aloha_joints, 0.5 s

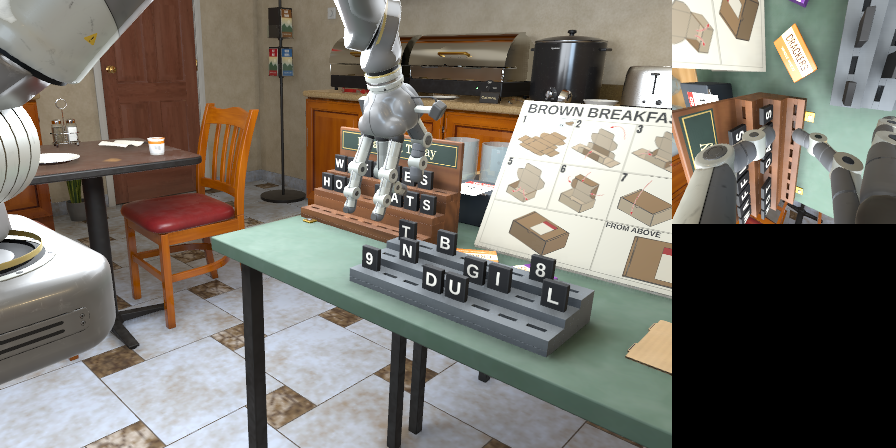R joints 44 41 57 96 140 -52 51, 730 -42 136, 39 -3 -92, -92 6 -39, 22, tips 0 -24 176, 30 121 160, 0 22 178, -30 123 158. Torso joints 652. Base. Camera -73 -571 340, 72 63 -29, 66 -75 1
[0.764, 0.718, 0.997, 1.680, 2.451, -0.912, 0.897, 0.15, 0.000, -0.024, 0.176, 0.030, 0.121, 0.160, 0.000, 0.022, 0.178, -0.030, 0.123, 0.158, 0.652, 0.000, 0.000, 0.000]

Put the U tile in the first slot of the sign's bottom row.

[1.113, 0.657, 1.116, 1.888, 2.482, -0.829, 0.701, 0.15, 0.000, -0.024, 0.176, 0.030, 0.125, 0.157, 0.000, 0.022, 0.178, -0.030, 0.124, 0.157, 0.651, 0.000, 0.000, 0.000]
